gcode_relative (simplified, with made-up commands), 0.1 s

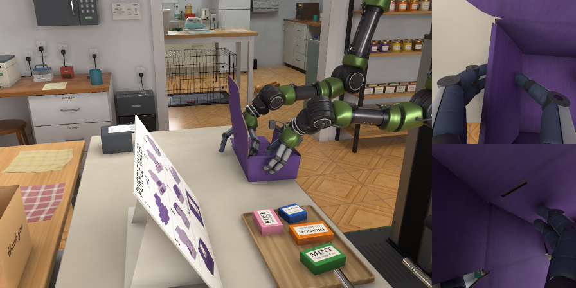R 666 -84 24, 42 48 -77, -74 67 1, 98, tips 0 -59 146, 12 57 146, -12 55 147. L 620 105 46, 60 -1 -80, -9 -99 -6, 34, tips 0 25 144, 12 -26 146, -12 -26 146. Base. Camera 1018 1158 545, -20 -91 -36, -98 22 -1

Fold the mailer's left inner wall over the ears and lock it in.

T1 G91 G1 X-0.4 Y-0.2 Z0.3 A0.0 B0.0 C0.0 S97.8
T2 G91 G1 X0.1 Y3.1 Z-1.2 A-4.1 B0.4 C-0.2 S15.3
T2 M100 (thumb) 0.0 -1.5 -1.0
T2 M100 (middle) 0.0 1.9 -0.9
